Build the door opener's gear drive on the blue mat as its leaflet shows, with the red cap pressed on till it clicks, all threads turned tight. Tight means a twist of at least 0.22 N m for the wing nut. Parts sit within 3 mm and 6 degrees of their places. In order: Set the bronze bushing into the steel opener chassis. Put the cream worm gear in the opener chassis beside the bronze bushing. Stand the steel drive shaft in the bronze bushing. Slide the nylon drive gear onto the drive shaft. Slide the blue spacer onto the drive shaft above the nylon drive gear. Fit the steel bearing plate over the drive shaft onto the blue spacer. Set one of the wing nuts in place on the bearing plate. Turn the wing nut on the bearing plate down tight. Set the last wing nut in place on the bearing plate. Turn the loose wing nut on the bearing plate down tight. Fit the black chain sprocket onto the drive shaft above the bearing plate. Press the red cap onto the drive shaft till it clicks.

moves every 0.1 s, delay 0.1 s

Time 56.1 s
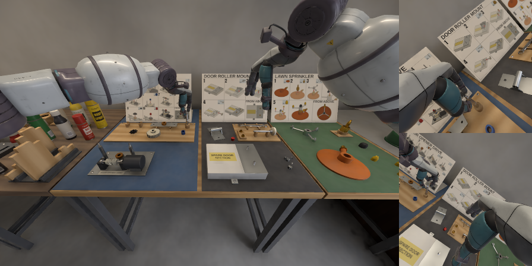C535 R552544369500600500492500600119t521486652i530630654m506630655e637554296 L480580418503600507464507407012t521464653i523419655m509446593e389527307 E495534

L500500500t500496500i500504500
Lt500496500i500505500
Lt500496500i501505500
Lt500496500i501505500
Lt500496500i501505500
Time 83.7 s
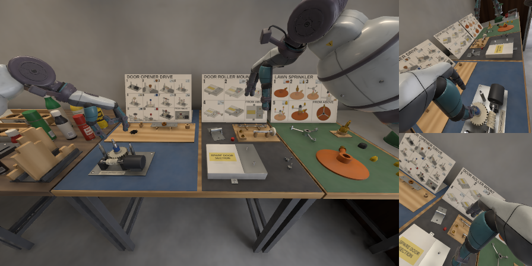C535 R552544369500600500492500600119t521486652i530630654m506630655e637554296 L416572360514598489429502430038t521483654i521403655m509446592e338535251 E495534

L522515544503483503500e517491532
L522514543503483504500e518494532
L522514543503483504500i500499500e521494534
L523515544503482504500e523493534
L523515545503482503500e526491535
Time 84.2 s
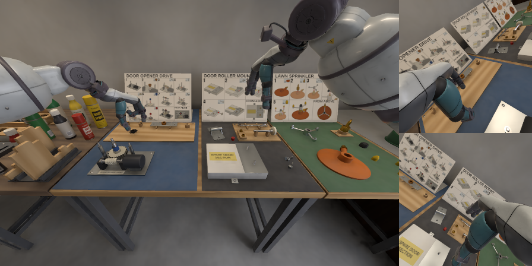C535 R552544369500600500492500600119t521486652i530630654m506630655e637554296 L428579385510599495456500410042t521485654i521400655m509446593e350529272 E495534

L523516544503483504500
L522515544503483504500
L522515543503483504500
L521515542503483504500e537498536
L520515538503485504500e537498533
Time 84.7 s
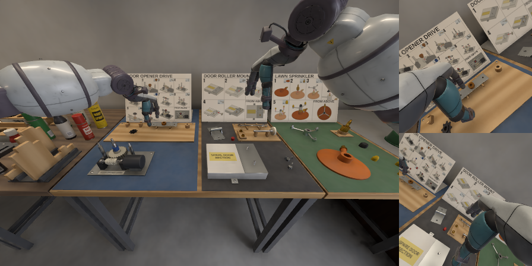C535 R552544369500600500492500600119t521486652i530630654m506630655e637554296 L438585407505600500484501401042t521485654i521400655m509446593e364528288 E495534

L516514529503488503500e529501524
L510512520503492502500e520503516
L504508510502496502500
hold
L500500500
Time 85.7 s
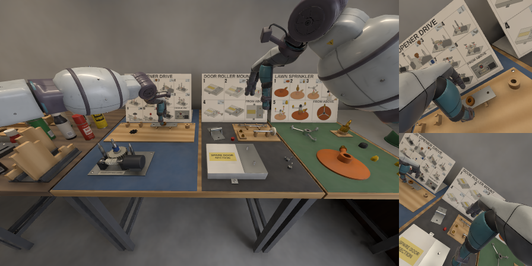C535 R552544369500600500492500600119t521486652i530630654m506630655e637554296 L445594421500600504503504400039t521483654i521401655m509446593e377529300 E495534

L500518500t500496500i501506500
L500509500t500496500i501506500
Lt500496500i501506500
Lt500496500i500506500
L500501500t500495500i500506500
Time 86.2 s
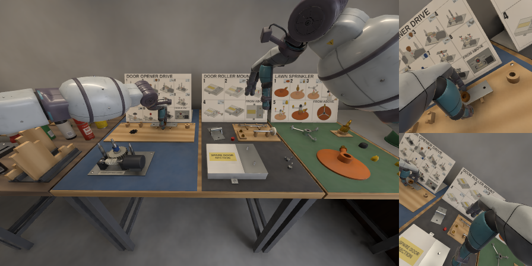C535 R552544369500600500492500600119t521486652i530630654m506630655e637554296 L445601420500600504502504400028t521476654i522411655m509446593e377533300 E495534

Lt500495500i501506500
Lt500494500i500503500
Lt500498500i500501500
Lt500493498i501508498m500500499
Lt501487497i502514497m500501496
Lt502482496i503519495
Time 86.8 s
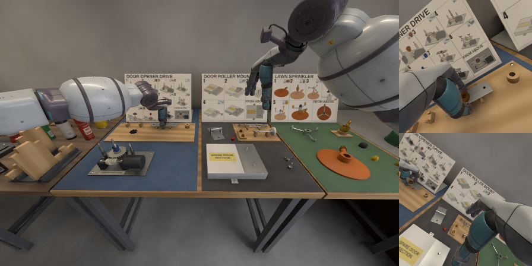C535 R552544369500600500492500600119t521486652i530630654m506630655e637554296 L445601420500600504502504400021t521472653i523416655m509446592e377533300 E495534

Lm500500496
Lm500500496
L500499500m500500496e501496501
L500490500m500500496e501490500
L499479498
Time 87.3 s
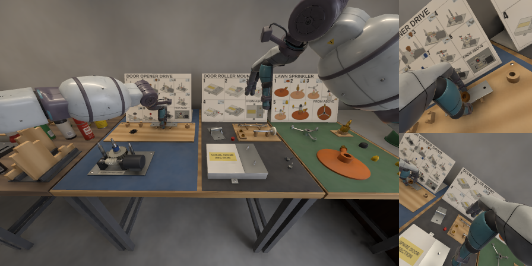C535 R552544369500600500492500600119t521486652i530630654m506630655e637554296 L445600420500600503503503400020t521472653i523417655m509446585e378532300 E495534

L495467490500500500500m500500496
L489466477
L483471466m500499497
L478479458e465489467
L476485453e464490464
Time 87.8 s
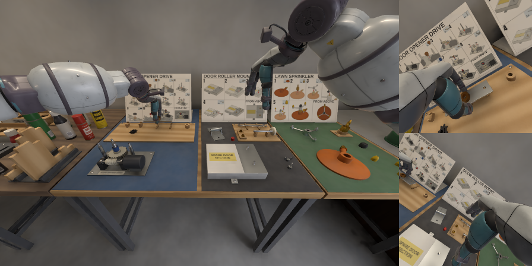C535 R552544369500600500492500600119t521486652i530630654m506630655e637554296 L440586409500600504502504400020t521472653i523417655m509445580e370526293 E495534

L476485453m500499499e465493461
L477485453e468497462
L477485453e470498461
L477485453e471496458
L476485452e473497457
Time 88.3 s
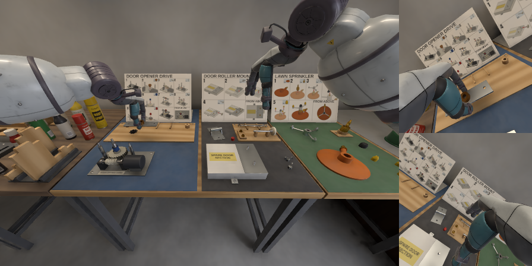C535 R552544369500600500492500600119t521486652i530630654m506630655e637554296 L427579384500600505503505400021t521472653i523417655m509444579e351523272 E495534

L476485452
L477485453
L478487455
L479490459
L485500471e489503471
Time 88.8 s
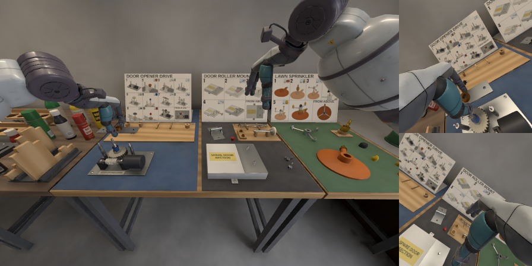C535 R552544369500600500492500600119t521486652i530630654m506630655e637554296 L415572360500600505502505400021t521472653i523417655m509444579e338525249 E495534

L492509484
L497509494
hold
hold
hold
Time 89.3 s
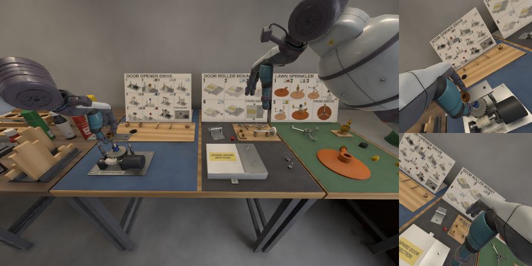C535 R552544369500600500492500600119t521486652i530630654m506630655e637554296 L412574353500600503502503400021t521472653i523417655m509444579e334527240 E495534

hold
hold
L500500500
L501502500501499501500
L501504499
L501505499
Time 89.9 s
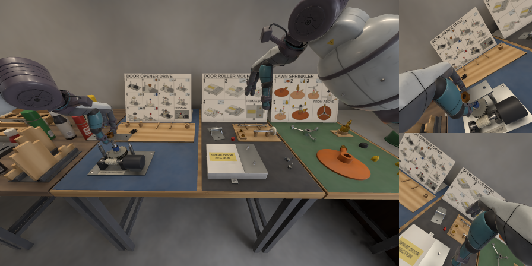C535 R552544369500600500492500600119t521486652i530630654m506630655e637554296 L412575353500600504503504400021t521472653i523417655m509444579e334527240 E495534

L500505500
L500505500
L500504500
L500504499
L500505499
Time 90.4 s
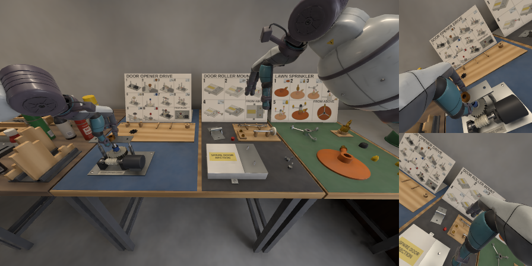C535 R552544369500600500492500600119t521486652i530630654m506630655e637554296 L412578353499600504503504400021t521472653i523417655m509444579e334528240 E495534

L500505500
L500505500
L500505500
L500505500
L500504500
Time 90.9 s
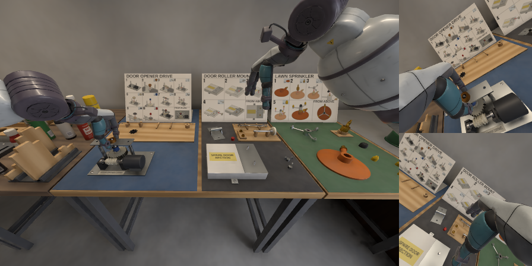C535 R552544369500600500492500600119t521486652i530630654m506630655e637554296 L412581353499600504503504400021t521472653i523417655m509444579e334529240 E495534

L500504499
L500505499
L500505500
L500505500
L500504500
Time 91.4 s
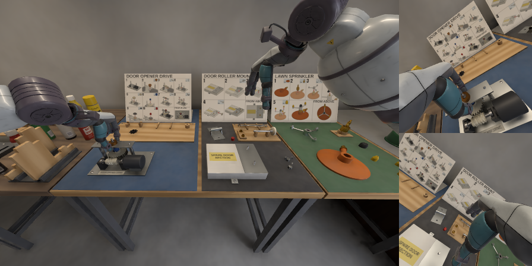C535 R552544369500600500492500600119t521486652i530630654m506630655e637554296 L412584353499600504503504400021t521472653i523417655m509444579e334530240 E495534

L500504500
L500503500
hold
hold
hold
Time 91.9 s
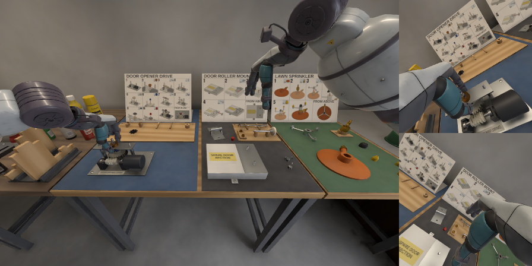C535 R552544369500600500492500600119t521486652i530630654m506630655e637554296 L412586353499600504503504400021t521472653i523417655m509444579e334531240 E495534

R516498499 L500501500t501491498i501509498
R534496498 Lt500499500i500501500
R547494497 Lt500501500i500499500
R552493497 L501500499
R553493498 L500499500t500501500i500500499
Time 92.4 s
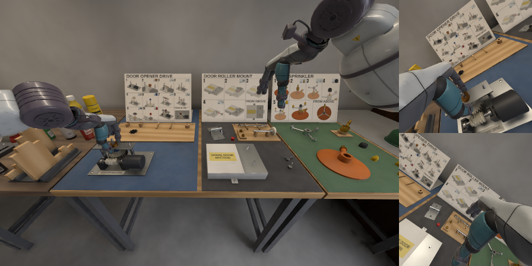C535 R569542368500600500492500600119t521486652i530630654m506630655e647553285 L412586353499600504503504400024t521473653i523415655m509444579e334531240 E495534

R553493498 L500497500t500501500i500499500
R553494498 L500489500t500505500i499495500m500500501
R554493497 L501479500t500507500i499490500m500501506e501491500
R554493497 L503467500500501500500t500509500i499489500m500502509e502486501
R553494497 L509461500500502500500t500506500m500502509
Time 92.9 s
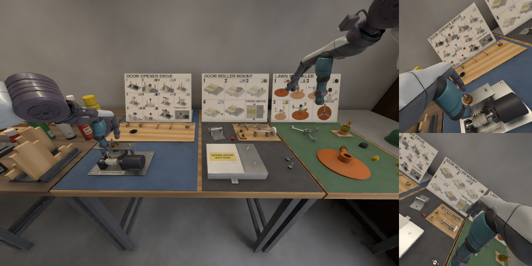C535 R595538367500600500492500600119t521486652i530630654m506630655e657550271 L412580353499600504503504400033t521479654i522407655m509445583e334529240 E495534

R553494497 L525471500500506500500t500502500m500500507
R553494498 L542486500499510500500
R553494499 L552499500499513501500m499499503e513490530
R553495498 L555504500500514500500e515490531
R551494497 L555505500500513499500m500500501e517490532
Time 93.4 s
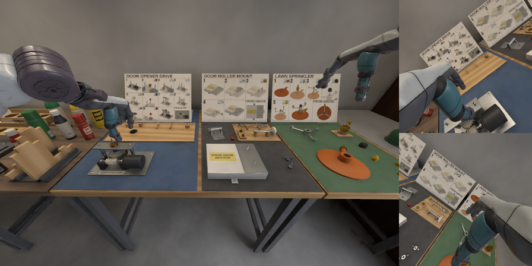C535 R623535366500600500492500600119t521486652i530630654m506630655e664547257 L431570353499600504487504401039t521483654i521402655m508445592e338523249 E495534

R548493497 L554505499500513499500
R540495498 L554505499500513500500
R530497499 L553505500500513500500e521496534
R517499500 L553506500500513499500e523494533
L554506500500513499500e524495533
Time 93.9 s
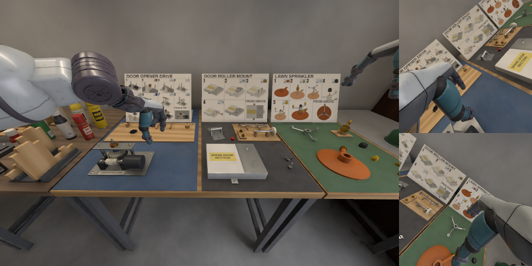C535 R645533365500600500492500600119t521486652i530630654m506630655e667544250 L460573353500600504464504407039t521483654i521402655m509445593e349519267 E495534

L554505500500514499500e527497534
L553505500500513499500e529496533
L554504500500513499500
L554505499500513499500
L554505499500513499500e534500531
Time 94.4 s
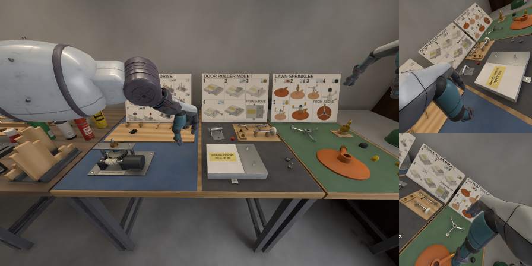C535 R645533365500600500492500600119t521486652i530630654m506630655e667544250 L489575353501600503442503419039t521483654i521402655m509445593e364517286 E495534

R500500500 L553505500500513499500e536500530
L554505500500513499500e537502529
L554505500500513499500e539503528
L554505499500513499500e539504526
L554504500501513499500e542506525
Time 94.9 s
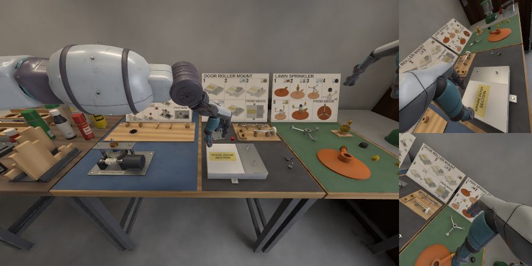C535 R645532365500600500492500600119t521486652i530630654m506630655e667544250 L518578352502600502424503435039t521483654i521402655m509445593e385517302 E495534

L553505500500513499500e542507523
L553505500500513499500e545509522
L554504500501513499500e546509520
L554506499501513499500e546511518
L554505499500513499500e548511516
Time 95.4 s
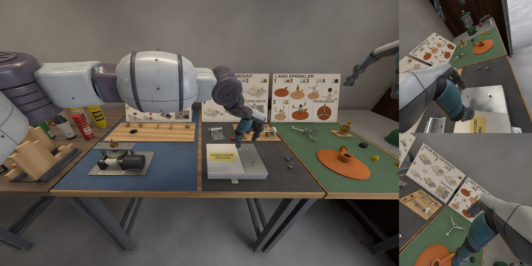C535 R645532365500600500492500600119t521486652i530630654m506630655e667544250 L548581352503600501410503456039t521483654i521402655m509445593e409520314 E495534

L553504500500513499500e549513514
L553505500500513499500e550516512
L554505500501513499500e553518510
L554505499501513500500e555517507
L552507499501512500500e554517504
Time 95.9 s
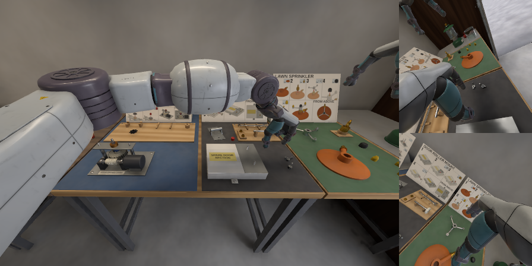C535 R645532365500600500492500600119t521486652i530630654m506630655e667544250 L577583352503600500402503479039t521483654i521402655m509445593e436528322 E495534

L546514500500511499500e546519501
L536523500500509499500
L519527500
L506525500
L499515500
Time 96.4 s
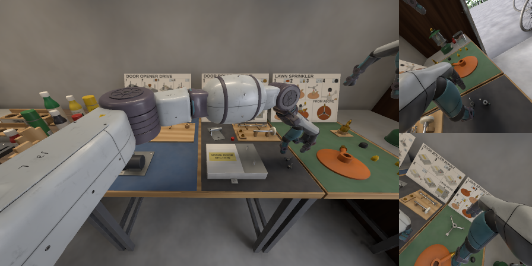C535 R645533365500600500492500600119t521486652i530630654m506630655e666544249 L595594352503600499400503494038t521483654i521402655m509445593e459540322 E495534

hold
hold
hold
L501508503t500498500i500502500
L501516504501500500500t500495500i500505500
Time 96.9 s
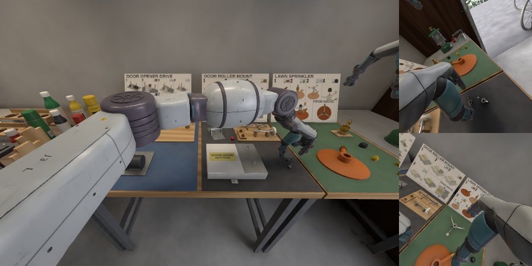C535 R645532365500600500492500600119t521486652i530630654m506630655e667544250 L595597352504600500400504494038t521482654i521403655m509446593e459541323 E495534

L500518503t500495500i500505500e501508500
L500513501t500495500i500506500e500504500
L500508500t500496500i501506500e500503500
Lt500496500i501506500e500502500
Lt500496500i501506500
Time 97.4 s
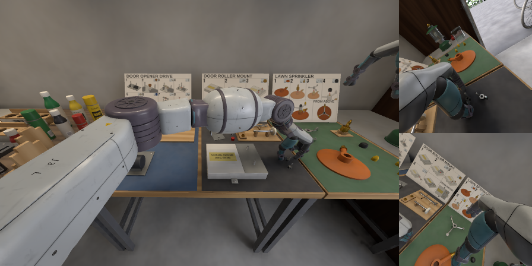C535 R645532365500600500492500600119t521486652i530630654m506630655e667544249 L595603353504600501400504494027t521476654i522411655m509446593e459544322 E495534

Lt500495500i500506500
Lt500495500i500506500
Lt500495500i500506500
Lt500499500i500502500
Lt501495498i501506498m500500499
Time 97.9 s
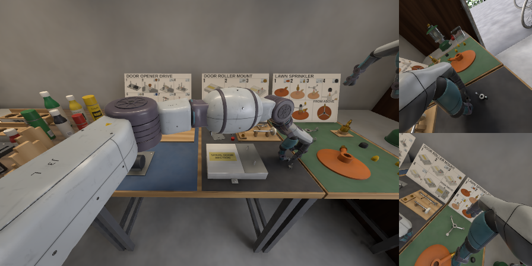C535 R645532365500600500492500600119t521486652i530630654m506630655e667544250 L595603353504600501400504494019t521471654i523418656m509446593e459544322 E495534

Lt501490497i502510497m500501496
Lt501487497i502512497
L500498500m500500496
L500489500m500500496
L499478500m500500496
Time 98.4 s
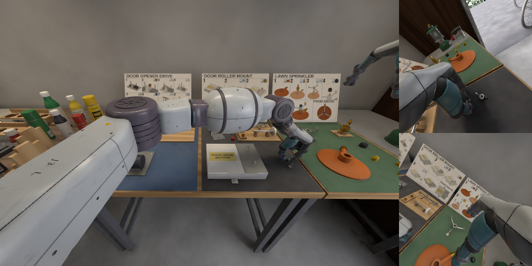C535 R645532365500600500492500600119t521486652i530630654m506630655e667544249 L595601353504600501400504494018t521470653i523419655m509446587e459543322 E495534

L497466500m500500496e497480500
L491459500500498500500e490474500
L474466500500494500500m500500496e473476501
L457481500500491500500e454479500
L447491501499489500500m500499497e446482498
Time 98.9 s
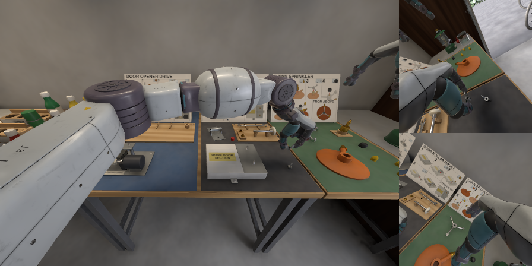C535 R645533365500600500492500600119t521486652i530630654m506630655e666544250 L587586353504600501401504488017t521470653i523419655m509446582e453534323 E495534

L445495501499488500500e444485495
L446497501499488500500e445486492
L446498500499489500500t502488498m500499499e448487490
L446497500499489500500e450489488
L445498500499488501500e452491486
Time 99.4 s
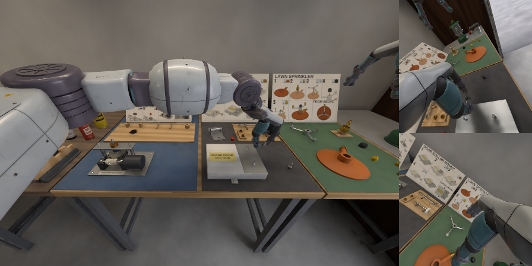C535 R645533365500600500492500600119t521486652i530630654m506630655e667544249 L559583353504600502406505467018t521470653i523419655m509444579e423525320 E495534

L446496501500488501500e452489483
L446497501500489501500e453490481
L446497500499489501500e456493480
L446497501499488501500e457493478
L446497501499488500500e457495476
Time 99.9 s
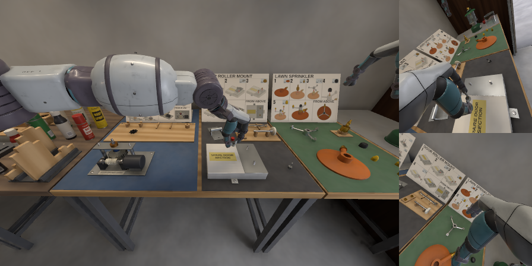C535 R645532365500600500492500600119t521486652i530630654m506630655e667544249 L529581353504600503415504447018t522470653i523419655m509444579e397521310 E495534

L446497500499488500500e458497474
L446497500500488501500e460498473
L446497501500488501500e461498471
L446497501499489501500e463500470
L446497501499489501500e465500469
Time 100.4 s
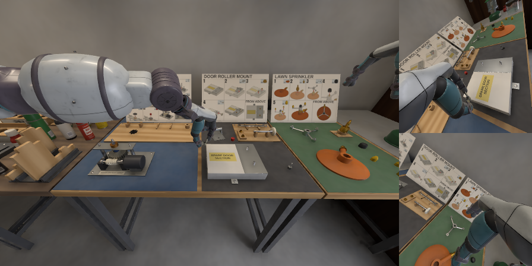C535 R645533365500600500492500600119t521486652i530630654m506630655e667544249 L500580354504600503429505430018t522470653i523419655m509444579e374520296 E495534

L447498500500488501500e465501467
L447497500500488501500e467501466
L446497500499488501500e470502466
L446496501499488501500e471502465
L446497501500488501500e473505465
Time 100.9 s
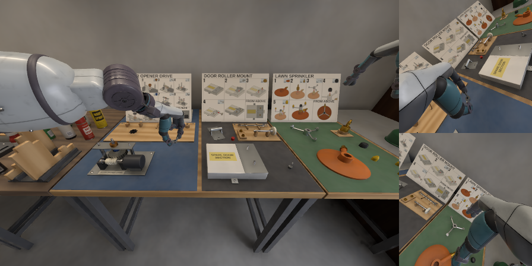C535 R645532365500600500492500600119t521486652i530630654m506630655e667544249 L471578354503600503446504416018t522470653i523419655m509444579e356521277 E495534

L446497501500488501500e475506465
L446498501500488500500e478506465
L447497501499489500500e480503465
L449497500499489501500
L452497500500489501500
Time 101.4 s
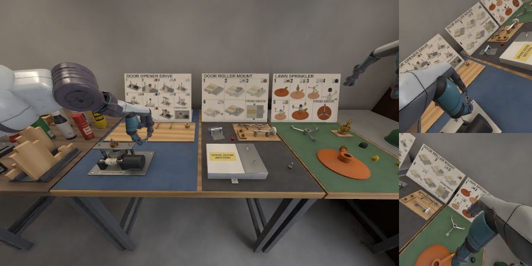C535 R645532365500600500492500600119t521486652i530630654m506630655e667544249 L442577354502600503466504406018t522470653i523419655m509444579e342524258 E495534

L462501500500492501500
L475503501500495501500
L488503501500497501500
hold
hold
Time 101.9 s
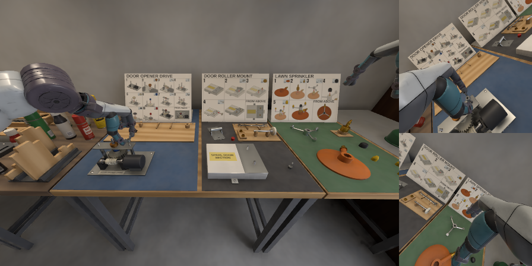C535 R645532365500600500492500600119t521486652i530630654m506630655e667544249 L428577354501600504476504403018t522470653i523419655m509444579e337527247 E495534

hold
hold
L499501499
L499503498
L499504498501499501500
L499504499
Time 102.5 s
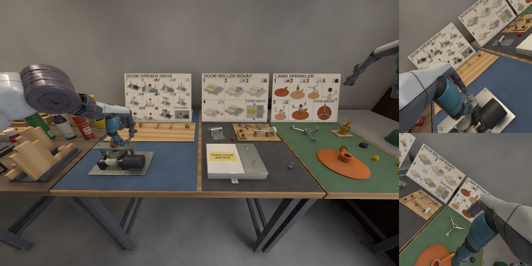C535 R645532365500600500492500600119t521486652i530630654m506630655e667544250 L427578353501600504477504403018t522470653i523419655m509444579e337527247 E495534

L500504500500500500500
L500504500
L500504500
L500504500
L500504500e500497499
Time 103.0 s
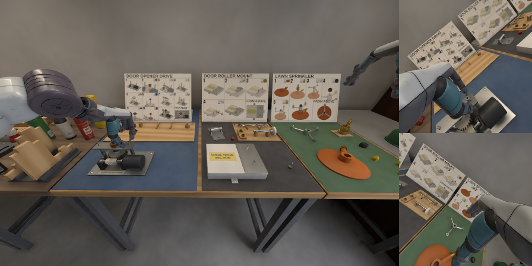C535 R645532365500600500492500600119t521486652i530630654m506630655e667544250 L427580353500600504477504403018t522470653i523419655m509444579e337528247 E495534

Re500499500 L500504500
hold
hold
hold
L500502500
Lt500492499i501509498
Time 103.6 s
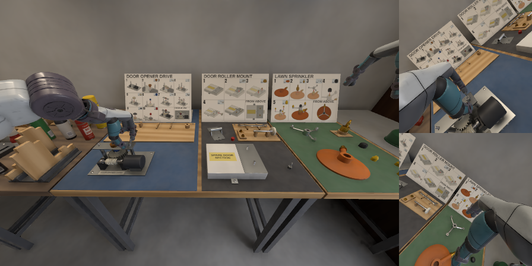C535 R645533365500600500492500600119t521486652i530630654m506630655e667544250 L427581353500600504477504403018t522470653i523419655m509444579e337527247 E495534

Lt500497499i500503499
Lt500501500i500499500
hold
Lt500501500i500499500
L500500500
L499499499t501503500i500497500
L494499498t500506500i499491500m500501504
L489500495i499491500m500500507
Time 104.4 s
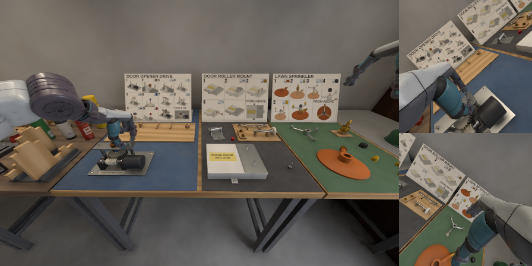C535 R645533365500600500492500600119t521486652i530630654m506630655e667544249 L427582353500600504477504403022t522472653i523416655m509444579e337527246 E495534

L487501489t499503500i499495500m500500507
L489502485t499500500m500500507
L495501490m500501506
L504500498t500499500m500501505
L512501503
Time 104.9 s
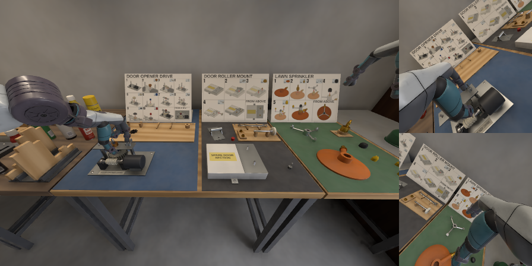C535 R645532365500600500492500600119t521486652i530630654m506630655e667544250 L422582348500600505477505403030t521477653i522408655m509445590e334530239 E495534

L516501503
L516501498
L515500492
L510499486
L505499483i500502499
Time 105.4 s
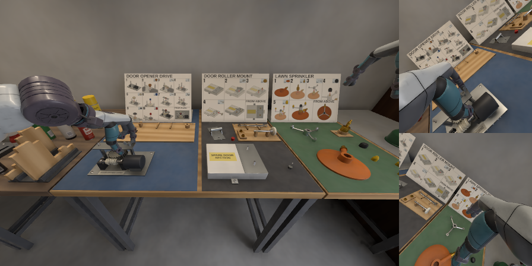C535 R645533365500600500492500600119t521486652i530630654m506630655e667544249 L429582348500600504477504403030t521476653i521406655m509446592e336529244 E495534

L498500483
L492500485i501504499
L487500490i501505499
L483500495i500506500m500500501
L483500503
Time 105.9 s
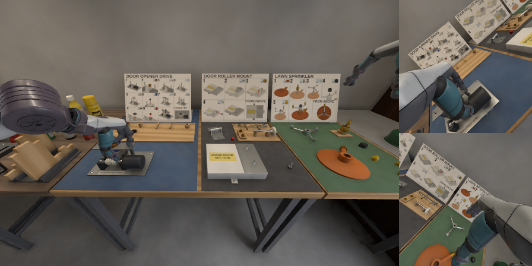C535 R645533365500600500492500600119t521486652i530630654m506630655e667544249 L427582340500600505477504403030t521476653i522406654m509446592e333531237 E495534

L484500509
L489500515e501498503
L494501518i499498500e503495509
L501502518i499496500
L507502516i499494500
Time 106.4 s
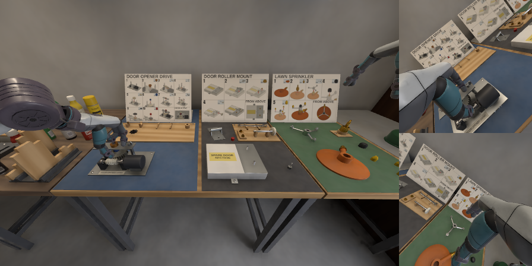C535 R645532365500600500492500600119t521486652i530630654m506630655e667544250 L421582345500600504476504403026t521476653i522414654m509446593e333531236 E495534

L513501512i498493500
L517500506i499494500
L517500498
L516500492i499498501
L510499487
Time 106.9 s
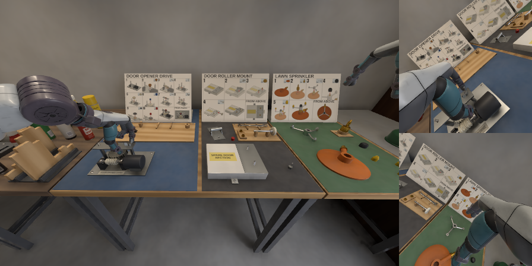C535 R645532365500600500492500600119t521486652i530630654m506630655e667544249 L428582348500600504477504403031t521476653i521405654m509446593e335529244 E495534

L505500484i500502500
L498500483i500504500
L492500485i500506499e494500482
L487499490i500507499
L483500495i500507499
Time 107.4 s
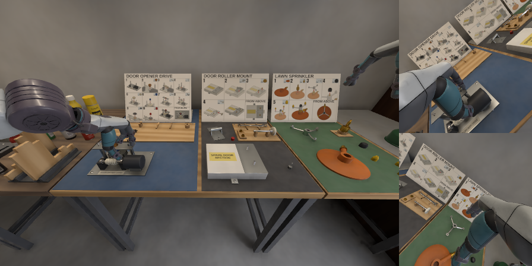C535 R645533365500600500492500600119t521486652i530630654m506630655e667544249 L429582341500600505477504403032t521476653i521403655m509446593e334530239 E495534

L481500503i500506499
L483500509i500504500
L489501515
L494501518i499498501
L502501518i499496501
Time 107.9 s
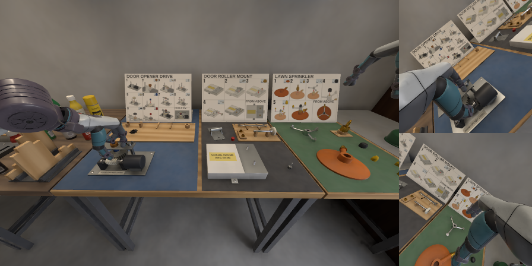C535 R645532365500600500492500600119t521486652i530630654m506630655e667544250 L422582343500600504477504403026t521476653i522414654m509446593e332531235 E495534

L508502516i498494501
L513501512i498493500
L516500506i499494500
L517500498i499496500e504494510
L516500492i499497500
